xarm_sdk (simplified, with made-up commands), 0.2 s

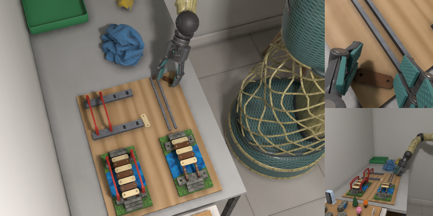R 635 145 838, 31 54 -79, 87 -50 0, 57. Camera 711 1081 2299, -3 -48 -88, -100 3 2
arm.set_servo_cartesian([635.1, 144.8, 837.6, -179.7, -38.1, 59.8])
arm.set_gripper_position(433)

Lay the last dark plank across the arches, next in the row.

arm.set_servo_cartesian([634.5, 149.6, 855.0, -179.7, -38.2, 60.5])
arm.set_gripper_position(359)
